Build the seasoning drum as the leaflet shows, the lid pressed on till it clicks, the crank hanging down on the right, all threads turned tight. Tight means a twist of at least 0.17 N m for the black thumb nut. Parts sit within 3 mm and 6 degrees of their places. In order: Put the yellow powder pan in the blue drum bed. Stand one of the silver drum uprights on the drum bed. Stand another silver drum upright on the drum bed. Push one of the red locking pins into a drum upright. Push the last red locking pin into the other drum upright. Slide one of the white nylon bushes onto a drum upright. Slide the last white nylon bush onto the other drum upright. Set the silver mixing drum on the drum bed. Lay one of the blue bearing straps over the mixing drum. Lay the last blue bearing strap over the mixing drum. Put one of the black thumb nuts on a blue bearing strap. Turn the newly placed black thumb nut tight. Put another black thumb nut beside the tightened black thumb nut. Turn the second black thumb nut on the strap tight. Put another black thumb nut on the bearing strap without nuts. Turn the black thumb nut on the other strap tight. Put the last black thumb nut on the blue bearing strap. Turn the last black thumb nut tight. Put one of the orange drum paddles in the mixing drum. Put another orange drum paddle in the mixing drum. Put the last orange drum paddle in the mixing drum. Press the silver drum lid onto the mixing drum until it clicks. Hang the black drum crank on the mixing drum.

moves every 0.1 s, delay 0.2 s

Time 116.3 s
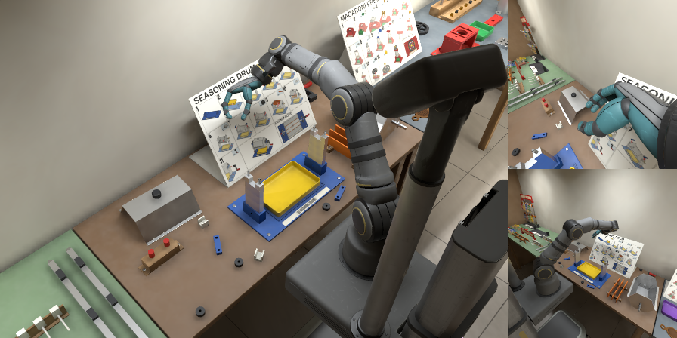C546 R485709504488570430405511528028t513519605i520559605m505560605e555667464

R439512439511485501500
R442515437511485502500
R446518435510486502500
R449521433510486503500
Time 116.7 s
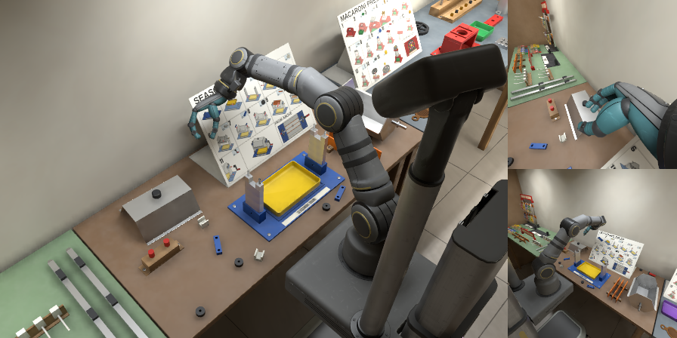C546 R465712487500578437401510513028t513519605i520559605m505560605e546668460

R453524432509486504500
R457528431509486504500
R461534431508487504500
R465540433508488505500
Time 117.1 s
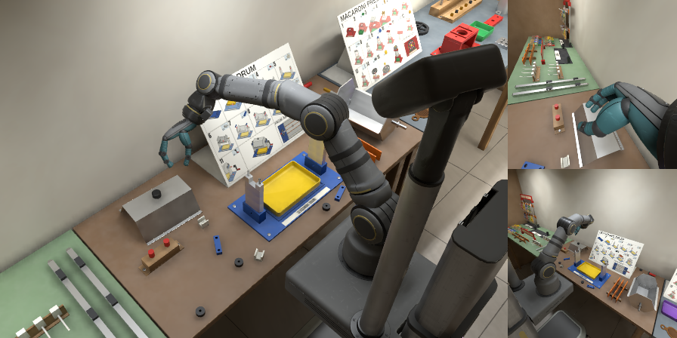C546 R448719468507584446400507498028t513519605i520559605m505560605e537669455

R470547437507489505500
R475553442506491505500
R482557453504492504500
R487558464503494503500
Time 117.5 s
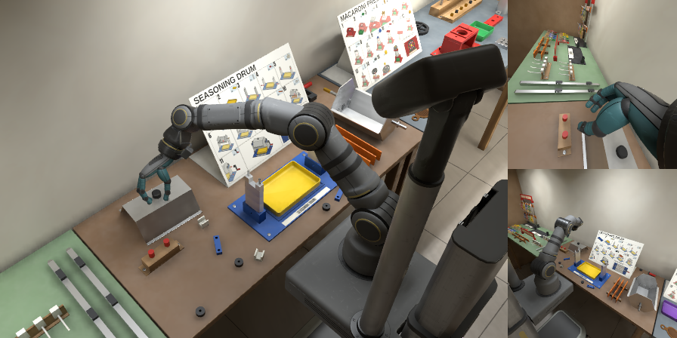C546 R437730447510589455401504485028t513519605i520559605m505560605e530672450

R492553476502496502500
R496545485502498502500
R498531492
R500518496
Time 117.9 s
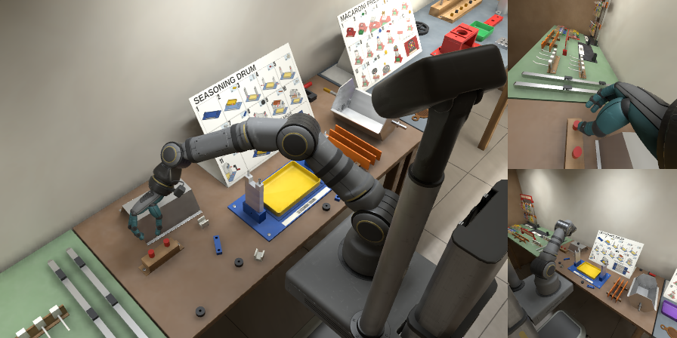C546 R431748434510591459403501478028t513519605i520559605m505560605e523678449

R500508499
hold
hold
hold
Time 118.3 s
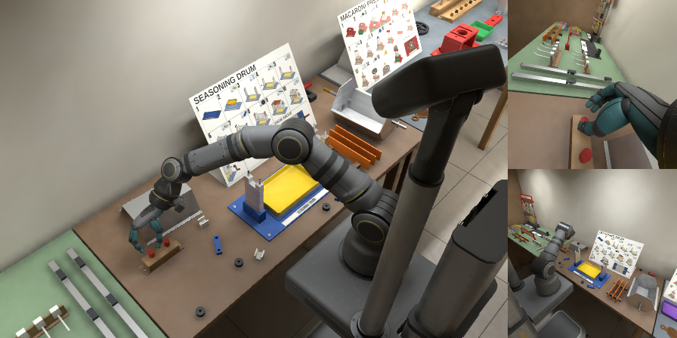C546 R431756432510591460403500477028t513519605i520559605m505560605e521681450

hold
hold
hold
R502499501
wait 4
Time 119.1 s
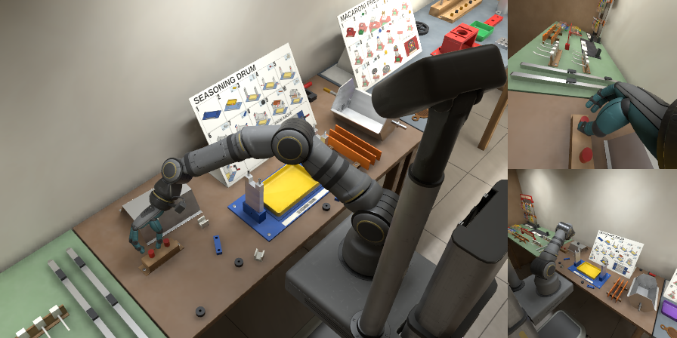C546 R431756432510591460403500477028t513519605i520559605m505560605e522681450

R501507501
R501513501
R500518501e495509500
R500518501
hold
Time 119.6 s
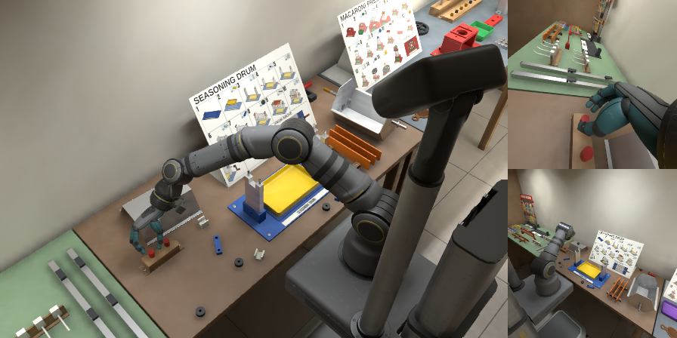C546 R431758432510591460403500477028t513519605i520559605m505560605e521682450

hold
R501502501
hold
hold
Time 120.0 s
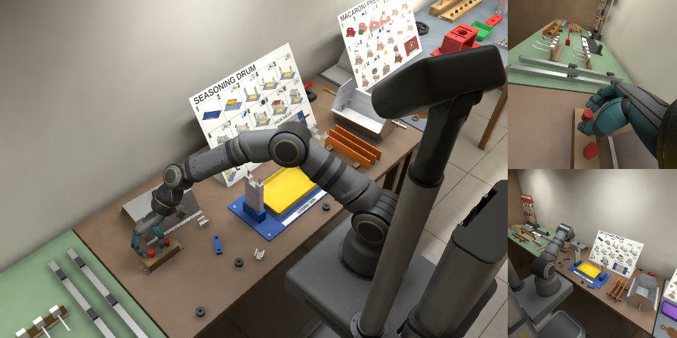C546 R431762432510591460403500477028t513519605i520559605m505560605e520684450

hold
Rt500503500i500497500m500498500
Rt500506500i500495500m500495500
Ri500495500
Rt500505500i500495500m500495500
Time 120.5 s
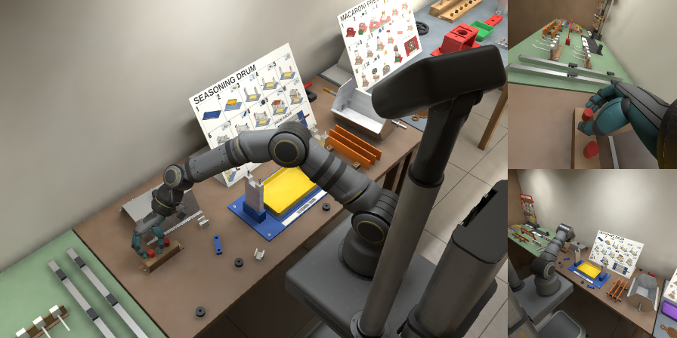C546 R431763432510591460403500477025t513520605i520558605m505559605e520684450

Rt500505500i500495500m500495500
Rt500505500i500494500m500495500
Rt500505500i500494500m500495500
Rt500502500i500498500m500499500
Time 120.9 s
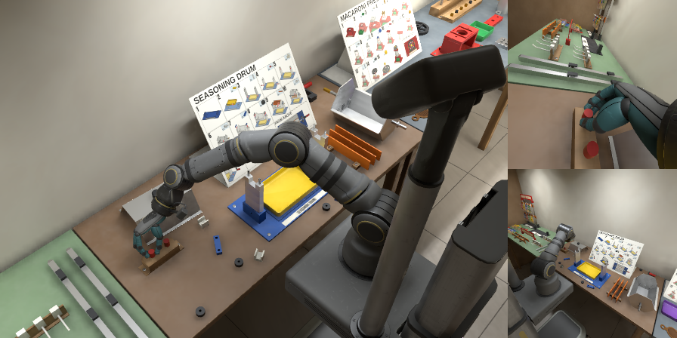C546 R431763432510591460403500477013t513527605i520552606m505552605e520684450

Rt501507498i499497499m500498499
Rt501512495i499495497m500496497
Rt501515495i499493497m500494497
Rt501513495
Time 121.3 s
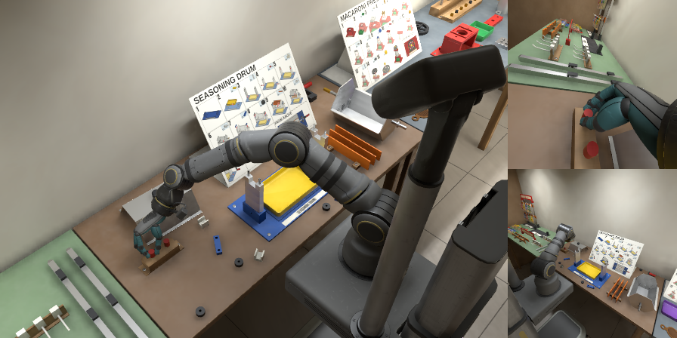C546 R431763432510591460403500477010t513528605i520550606m505551605e520684450

Rt501513496i498492498m499493498
Rm499493497
hold
hold
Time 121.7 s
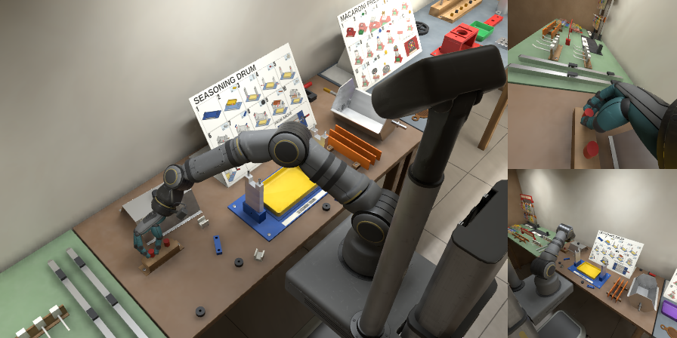C546 R431763432510591460403500477009t513529604i520550606m505551605e520684450

Rt502514495
hold
hold
hold
hold
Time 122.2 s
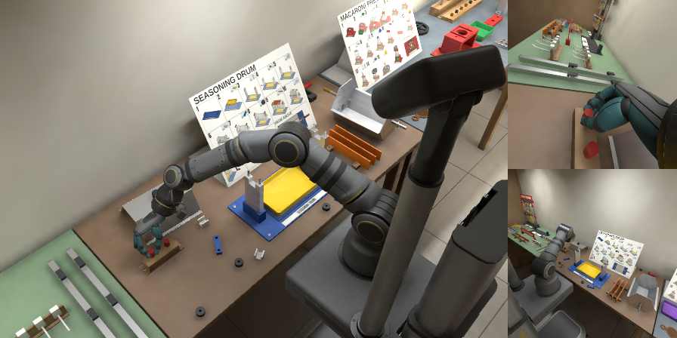C546 R431763432510591460403500477009t513529604i520549606m505550605e520684450

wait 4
R500487500
R501474501501501500500
R508458503507503499500
R518451505514507498500
R532457509523510496500
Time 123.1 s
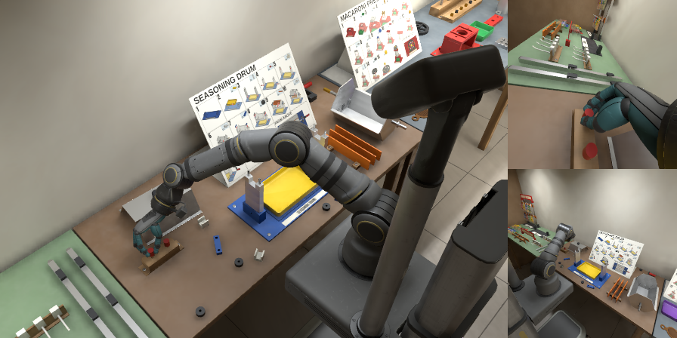C546 R431760432510591460403500477009t513529604i520549606m505550605e521683450

R544469513530514494500
R550483516534515492500
R551493518536516490500
R549500518535516488500
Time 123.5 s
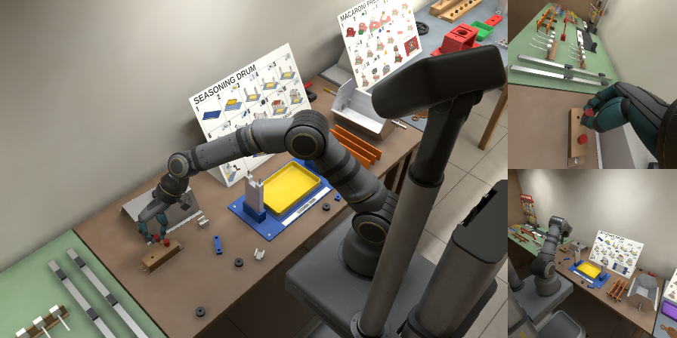C546 R438748435510597478401507486009t513529604i520549606m505551605e529668440

R546505518535517487500
R544509518535517486500
R542512519535517484500
R541515519535516482500
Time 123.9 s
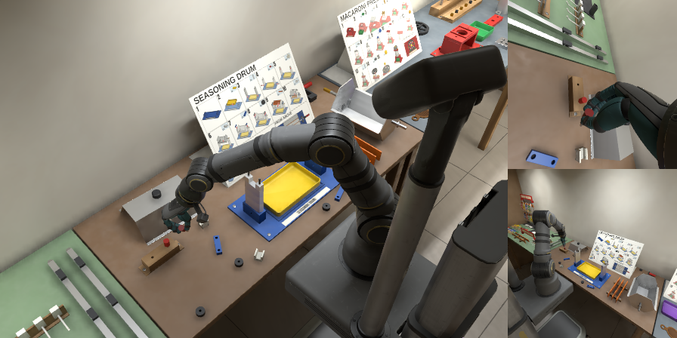C546 R454747441521597511402520508008t513529604i520550606m505550605e538659424

R540519520535516481500
R539523521534516480500
R538527522532516479500
R536531522529515479500
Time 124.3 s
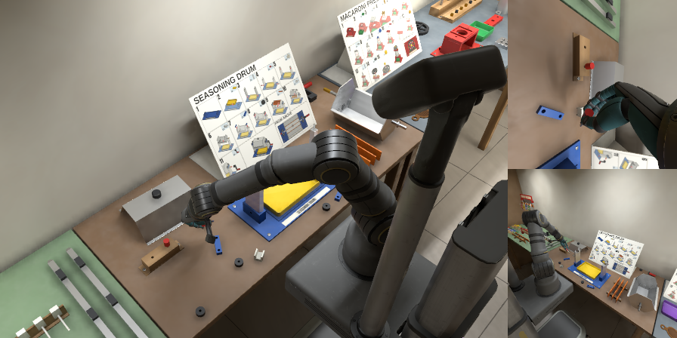C546 R468752447542583538411530533008t513529604i520550606m505550605e536660413

R534533522526514479500
R529533520521511482500
R523530517516509485500
R515523512510506490500
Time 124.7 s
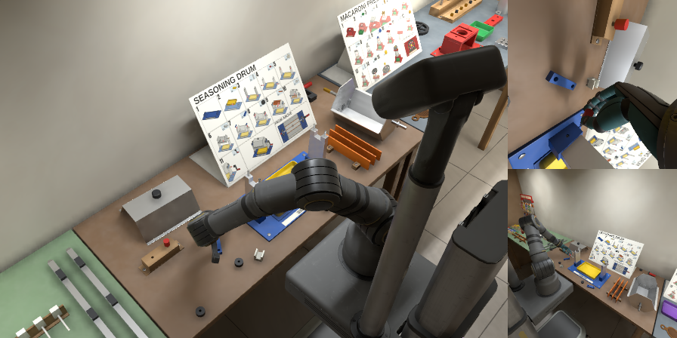C546 R480760454565557551425534557008t513529604i520550606m505550605e527670404

R509515508506503494500
hold
hold
hold
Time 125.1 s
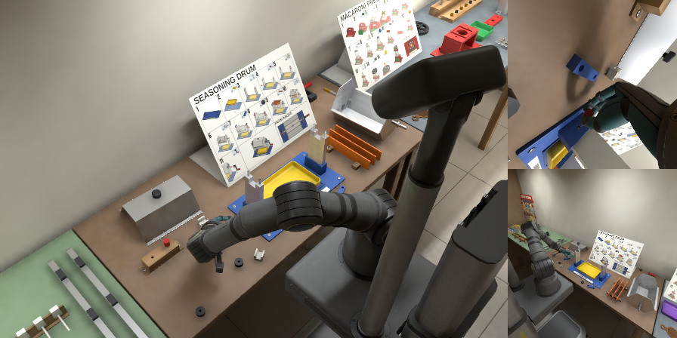C546 R486767458575540552435535568008t513529604i520550606m505551605e519680401

R501500501
hold
hold
R500500501500501500500
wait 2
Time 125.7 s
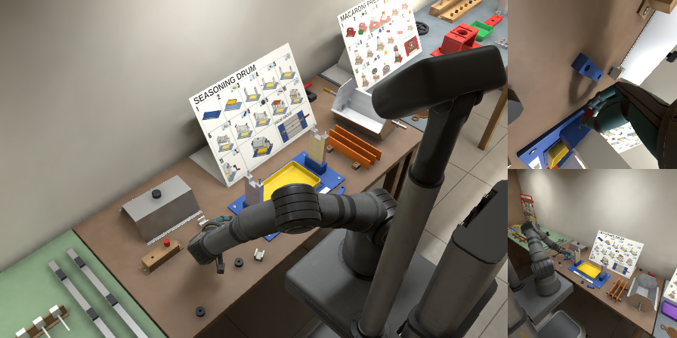C546 R486768458576539553435534568008t513529604i520550606m505551605e519681401

R501499501500500500500
hold
hold
hold
R502500502501498499500e501501495
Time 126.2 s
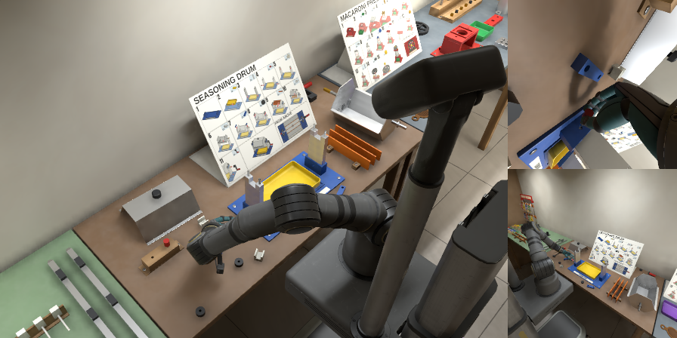C546 R486768458576538552436534568008t513529604i520550606m505551605e519681401

R504500503501496498500e503500493
R506500504502495498500
R507499505
R507499506
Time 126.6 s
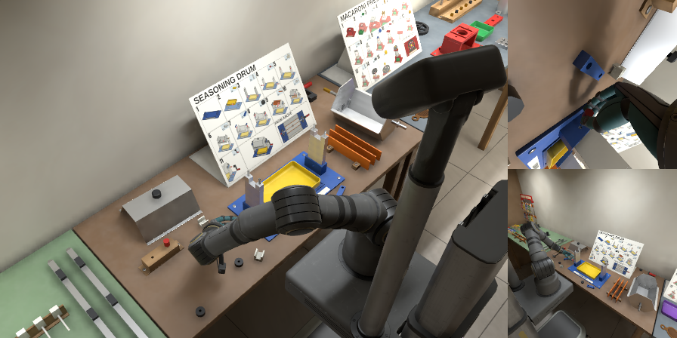C546 R487768459575537554434534567008t513529604i520550606m505551605e519681400

R506499506
R506500506
R506500506
R507500506
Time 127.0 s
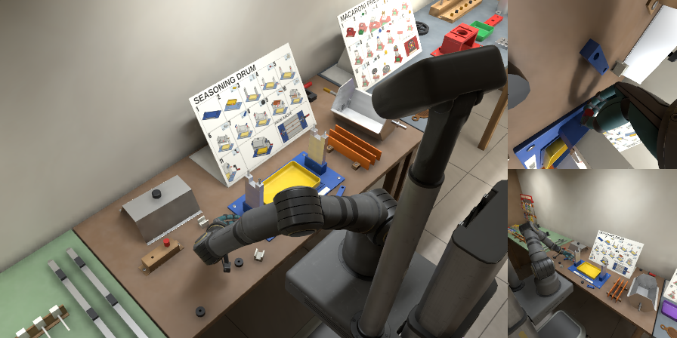C546 R489768460574536557433534566008t513529604i520550606m505551605e520680399

R506500506
R506499507
R506499507
R506499507
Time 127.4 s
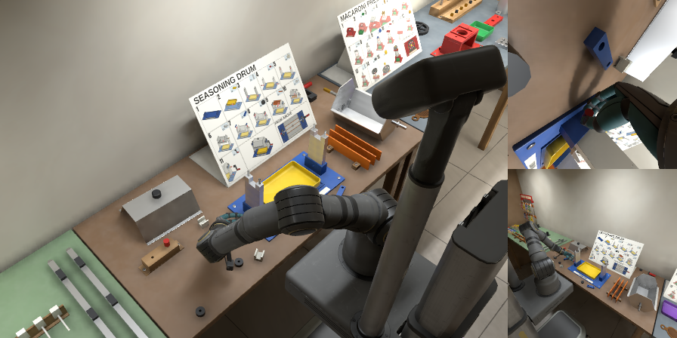C546 R491768462574536557433534566008t513529604i520550606m505551605e520680399

R506500506
R506500506
R507500507
R506500507
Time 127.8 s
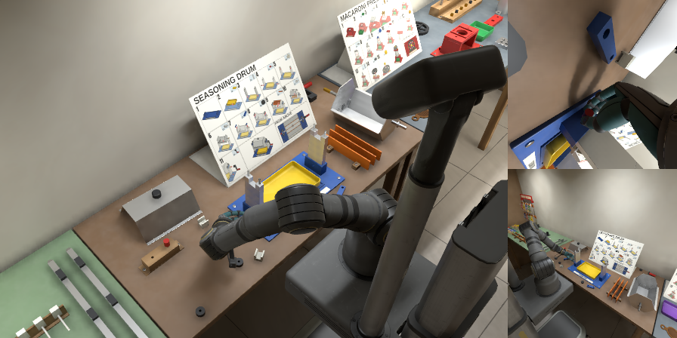C546 R492768464574536557433534566008t513529604i520550606m505551605e521679399

R506499506
hold
R503499503
hold
